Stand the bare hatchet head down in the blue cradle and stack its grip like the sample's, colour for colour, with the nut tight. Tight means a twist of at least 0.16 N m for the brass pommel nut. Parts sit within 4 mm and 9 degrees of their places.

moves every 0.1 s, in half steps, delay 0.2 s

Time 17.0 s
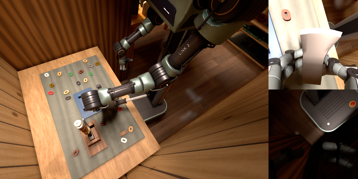C560 R498718426520597514478518404033t500475629i512524630m488524630e543612448 L480674326520589542594470519037t500528645i512474646m488474646e538613335

B491515554
B493512545
B495509535
B496507525
B498504515
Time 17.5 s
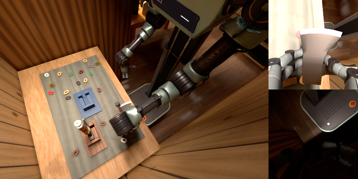C560 R502717409517597518498518402033t500475629i512524630m488524630e541612439 L503674308511589545588470537037t500528645i512474646m488474646e560613327

hold
hold
hold
hold
hold
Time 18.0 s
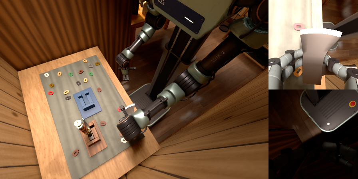C560 R502718406516597518502518402033t500475629i512524630m488524630e540612436 L507674305510589545586470541037t500528645i512474646m488474646e565613326

hold
R506478494494498498500 L493494510505490492500
R510454485489498495500 L484494521511480486500
R512426470484500487500 L474492533521472478500
R511406457479502481500 L472492539527468470500
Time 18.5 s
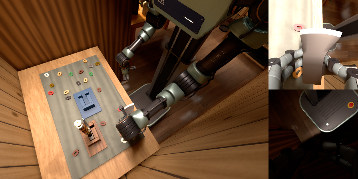C560 R503715405517597515503515401033t500475629i512524630m488524630e541612437 L506674307510587548583466544037t500528645i512474646m488474646e565612326

R505392444476504475500 L466496542530464465500
R496386436475508469500 L465502544528460464500
R485384431473508468500 L463504545527456465500
R478386431470510469500 L466500549526456464500t500470487i500525491m500525490
R473388430469510470500 L471478553526460464500
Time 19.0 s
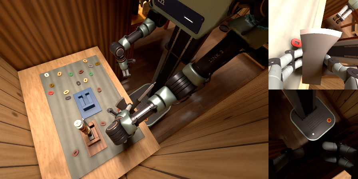C560 R504689391536593496500495400033t500475629i512524630m488524630e544610440 L498674317513570570554436554037t500527645i512473646m488473646e554607319

R470388428467510469500 L478454557527468462500
R470396428471508467500 L488442552523480467500
R468400424472508463500 L496444543520488473500
R466408416474508459500 L501460532517496478500
R468420413479506458500 L502478518511500486500
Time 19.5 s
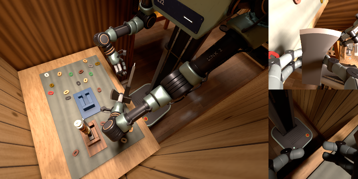C560 R497661372558576469487471405033t500475629i512524630m488524630e527615441 L492666331509550586516414548037t500526645i512472646m488473646e548604317

R474436414486504460500 L502490508505500492500
R483450423490502465500 L503494502
R502472442493502474500
R514486457496502483500
R515496476498502492500 Lt500472489i500527491m500527490
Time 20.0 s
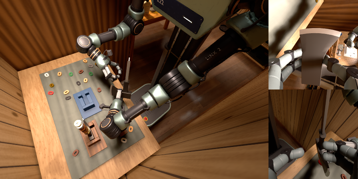C560 R490644351577547458473465410033t500475629i512524630m488524630e508616427 L491663335512543589507410542037t500526645i512472646m488472646e547603318

R507498493498500499500
hold
hold
hold
hold
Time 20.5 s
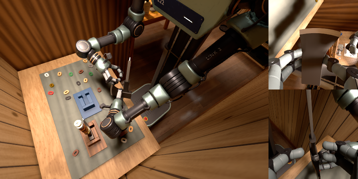C560 R492643346580542457470465411033t500475629i512524630m488524630e508616421 L492663335512543589508410542037t500526645i512472646m488472646e547603318

R505498503 L504494500
hold
L504494500
hold
hold
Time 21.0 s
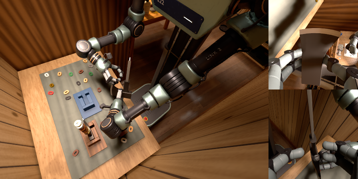C560 R492643346580542457470465411033t500475629i512524630m488524630e508616421 L492663335512543589508410542037t500526645i512472646m488472646e547603318

R509502497498498499500
R516504494498496499500
R525510487
R531512485
R534514484
R530512486
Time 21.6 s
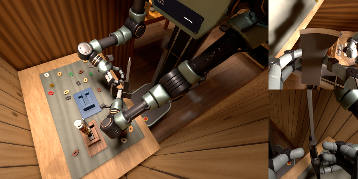C560 R495645344581542458472465411033t500475629i512524630m488524630e510616419 L492663335512543589508410542037t500526645i512472646m488472646e547603318

R525510490
R522508492
R515506495m500501501
hold
Lt500474489
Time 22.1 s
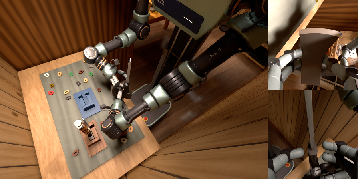C560 R501647341580542457471464411032t500475629i512524630m488524630e516616416 L492663334512542590508409542037t500526645i512472646m488472646e547603318

Lt500472487i500525492m500525492
Rt500504500i500496500m500497501
Rt500505500i500495500m500496501
Ri500495500 Lt500474488i500526492
Rt500503500i500495500m500495500
R502502501t500502500i500495500m500495500 L501492503500500500500t500474488i500528491m500528491
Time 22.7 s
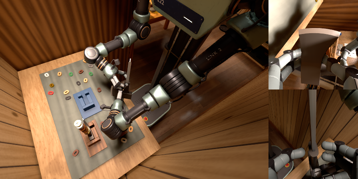C560 R502647341580542457471464411027t500477629i512522630m488522630e517616416 L492663334512542590508409542037t500524645i512470646m488471647e547603318

Rt500502500i500495500m500495500
R502502501501500498500t500503500i500495500m500496500
Rt500504500i500495500m500496500
Rt500504500i500499500m500496501
Rt500504500i500501500m500496501
